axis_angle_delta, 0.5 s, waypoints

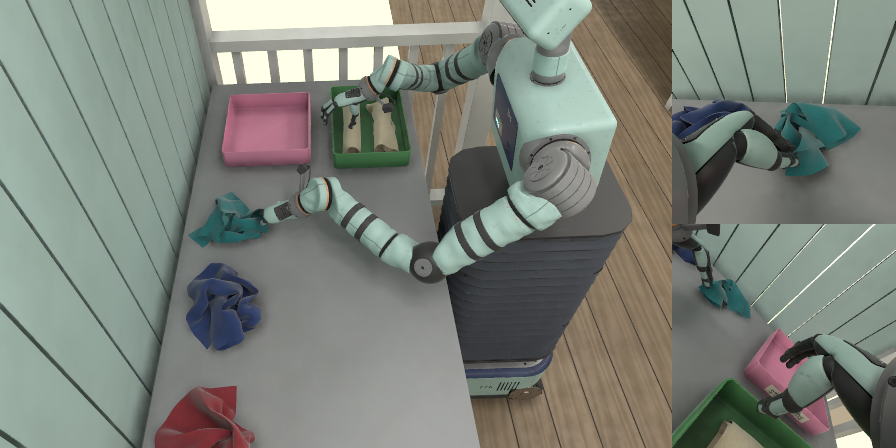R 468 -229 137, 26 0 -97, 97 0 26, 58, tips 13 4 105, 18 74 106, 4 75 106. L 656 25 51, 35 -54 -77, -84 -54 -1, 0, tips 12 -31 106, 18 -41 105, 3 -42 106. Base. Camera 483 920 1067, 0 -65 -76, -100 2 -2

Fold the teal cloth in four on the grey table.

right position: 0.0 0.0 0.0; thumb: 0.0 0.0 0.0; index: 0.0 0.0 0.0; middle: 0.0 0.1 0.0
left position: -2.0 1.2 5.8; rotation: 0.88 0.08 -0.46 13.3; gripper: 0.0; thumb: 0.1 -1.4 -0.4; index: -0.1 0.7 -0.3; middle: 0.1 0.4 -0.2
base: 0.0 0.0 0.0
